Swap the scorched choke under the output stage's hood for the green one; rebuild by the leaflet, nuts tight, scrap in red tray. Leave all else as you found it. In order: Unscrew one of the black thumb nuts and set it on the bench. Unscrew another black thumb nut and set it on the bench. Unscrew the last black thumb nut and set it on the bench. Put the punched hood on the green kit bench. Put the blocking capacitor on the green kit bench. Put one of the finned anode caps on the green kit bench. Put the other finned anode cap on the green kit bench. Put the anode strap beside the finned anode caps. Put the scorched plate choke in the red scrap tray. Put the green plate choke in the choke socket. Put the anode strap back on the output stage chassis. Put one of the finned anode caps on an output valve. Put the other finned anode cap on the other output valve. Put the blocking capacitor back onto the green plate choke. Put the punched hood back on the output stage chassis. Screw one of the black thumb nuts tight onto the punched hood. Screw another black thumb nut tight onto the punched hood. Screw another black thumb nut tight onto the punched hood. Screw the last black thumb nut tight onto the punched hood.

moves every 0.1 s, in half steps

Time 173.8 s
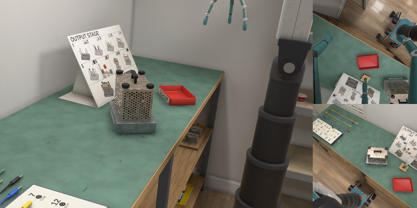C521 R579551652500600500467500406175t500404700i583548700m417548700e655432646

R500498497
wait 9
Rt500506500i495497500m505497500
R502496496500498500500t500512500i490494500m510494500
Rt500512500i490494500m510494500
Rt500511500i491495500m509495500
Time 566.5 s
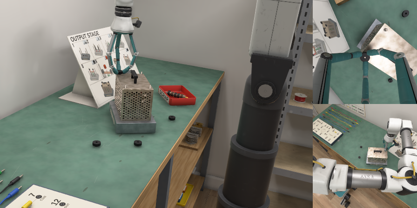C521 R472594581500600500521500402018t500486696i515503697m487511698e558508603

R502496496500496500500t500519493i467496487m527479486
Ri465499487m525475486
Ri464501486m524473485
hold
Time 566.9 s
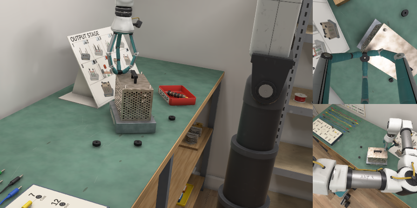C521 R472594581500600500531500405018t500486696i513506697m484509698e558508603

hold
R499496493500496500500t500517494i473491488m526480487
R501496492t500508498i487498496m512491496
R501496489500496500500t500499500i500501500m500501500
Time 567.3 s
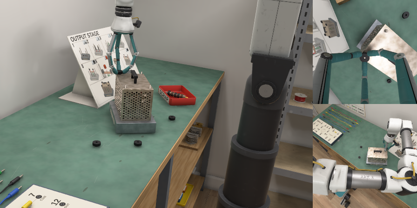C521 R472594581500600500534500406019t500485697i513505697m484508698e558508603

R501492489i501501500m499501500
R502472490t500499500i501502500m498501500
R503452487501496502500t500500499i501502500m498501500
R511436468501480502500t500499499i502502500m497502500
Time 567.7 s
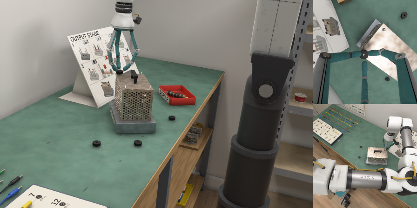C521 R472589579499600500536500407024t500483697i515507697m482510699e558507603

R523440443502456499500t500497501i505504501m497502501
R535456413502428499500t500494502i505504501m497502500
R543476391502406499500t500495502i505504501m498502500
R547492377500394500500t500496501i503503501m498502500
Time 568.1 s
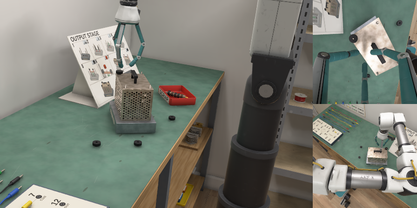C521 R478583565499600501571501429035t500477699i521511698m479512699e558505603

R549498373499390498500t500497501m499501501e483500495
R549498373499390498500i501501501
R549498373499390498500
R549498373500390500500
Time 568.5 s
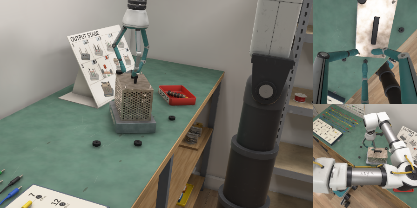C521 R486583544499600500599501486039t500474699i522513700m478513700e554505602

R550502375500390500500
R549512376499388498500
R546532386500388497500
R535564410500400497500
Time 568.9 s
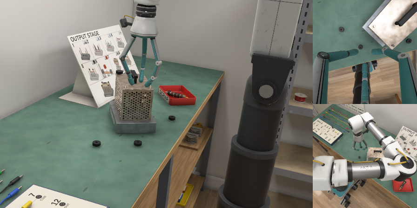C521 R493586524500600501587500550039t500474699i522513700m478513700e544509597

R525594439500414500500e477538475
R514616466500432500500e493540482
R507624484498444501500e504542486
R503626495500454500500e507544487
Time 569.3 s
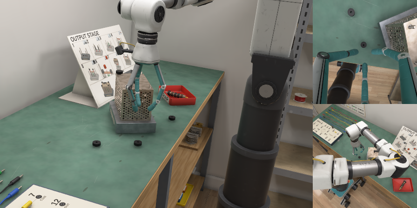C521 R495606518500600501560500580039t500474699i522513700m478513700e540516593

R503622497500458500500e507542487
R502600499500466500500
R502576499498474501500
R502544499
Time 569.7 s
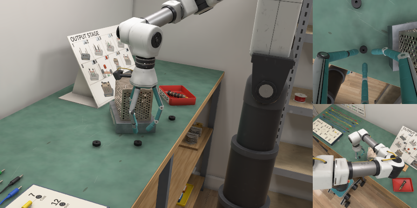C521 R495622518500600500544500590039t500474699i522513700m478513700e540522590

hold
hold
hold
hold
R497510490500496500500
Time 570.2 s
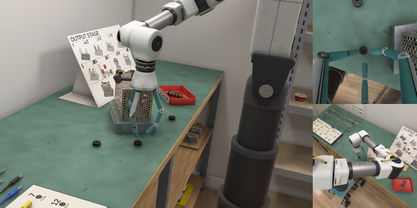C521 R495624519500600500543500590039t500474699i522513700m478513700e540523590

R495522484500494500500
R495534484500494500500
R497540490500496500500
R501540494
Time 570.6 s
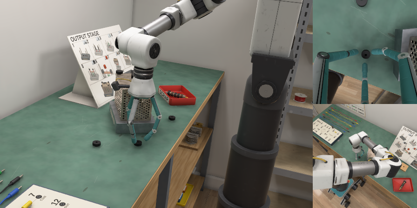C521 R494630517500600500540500592039t500474699i522513700m478513700e539526587

R500534497t500502500i498498500m503499500
R500522497t500508500i493496500m508496500
R500510497501502502500t500511500i490494500m510494500
R500502497501504502500t500502500i496498499m503498499
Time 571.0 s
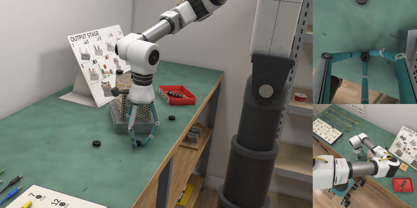C521 R494634517500600500540500592023t500483699i516509700m485509700e539528586

Rt500506498i491495497m509495497
R503498497500504500500t500511495i484491493m516491493
R502498499500504500500t500515495i480489492m520489492
hold
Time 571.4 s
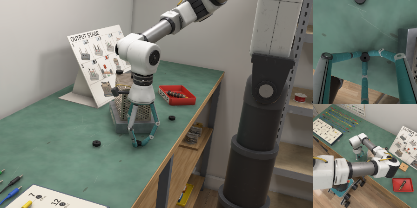C521 R494634517500600500542500591019t500485698i514507698m485508699e539528586

Rt500511497m520489492
hold
Ri481491493
Rt500512496
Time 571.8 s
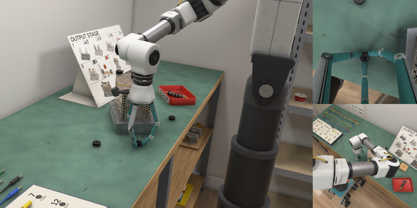C521 R494634517500600500543500591019t500484698i514507698m486508699e539528586

hold
hold
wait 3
R500476497500492500500
R500450497500482500500
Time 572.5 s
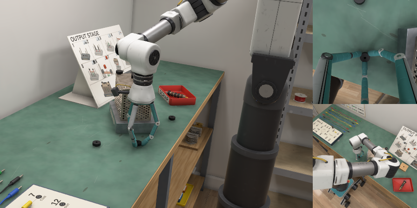C521 R494633517500600500542500591019t500484698i514507698m485508699e539528586

R500414497500468500500i481492493
R502392499502460499500
R502376499502454499500
R502372496502452499500
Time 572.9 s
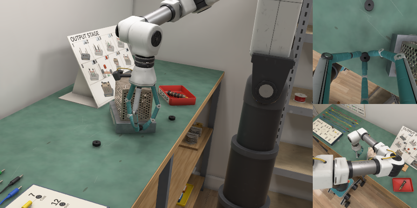C521 R494617517500600500522500598019t500485698i514507698m485508699e538520590

R502370496500450500500e490426523
R500370497500450500500
R503370503500442497500
R506374513500430497500
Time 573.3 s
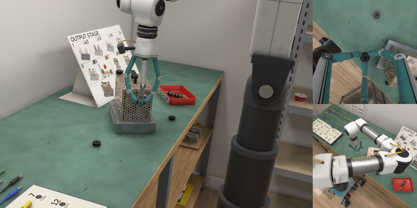C521 R494596517499600500492500600019t500485698i514507698m485508699e536508593

R509396531500410497500
R512422547502392499500
R517454563502380499500t500511497i481493493m521489491
R518476570502374499500
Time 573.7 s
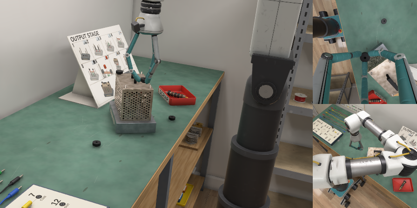C521 R496581524500600500439499579019t500485698i514508698m485508699e542498599

R519490575499372498500
R517496576500372500500e584474535
R517498576502374499500e582476532
R518498570502380499500e574476525
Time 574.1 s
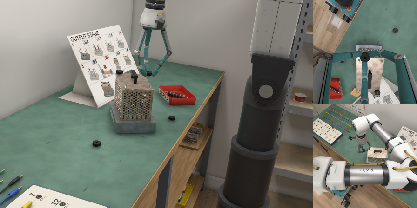C521 R499580537500600500401500517019t500485698i514508698m485508699e555493604

R514498558502400499500
R511498542502424499500
R507498525502454499500
hold
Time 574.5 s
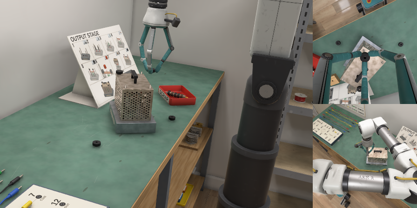C521 R501580546500600500405500468019t500485698i514508698m485508699e563491607

Rm522490491
R500498497500498500500
hold
hold
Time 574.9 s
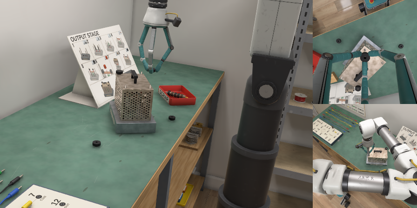C521 R501580547500600500406500465019t500485698i514508698m485508699e563491607

hold
R502520496
R502544496
R503560497
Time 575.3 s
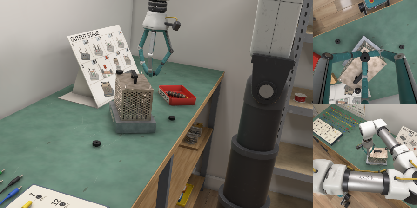C521 R501584547500600500406501465019t500485698i514508698m486508699e563492606

R502558499
R502548499
R500534497
R502520496
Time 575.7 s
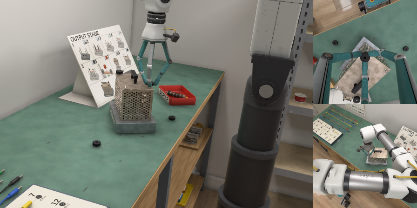C521 R501593547501600500406501465019t500485698i514508698m485508699e562496606

hold
hold
hold
R500500497500546500500
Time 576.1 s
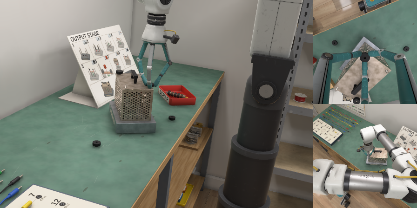C521 R501593547500600500406500465019t500485698i513508698m485508699e562496606

R500500497500590500500
R502500499501626502500e513504503
R502500499501636502500
R502500499501640502500
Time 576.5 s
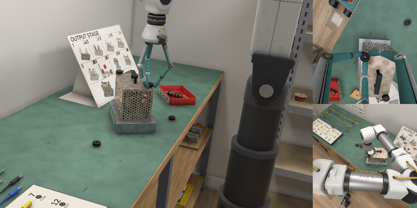C521 R501593547500600500406500533019t500485698i514507698m486509699e562497606

R501500502500640500500t500510497i479493493
R501500502500640500500
R504500502500640500500e515506503
R504500502501640502500
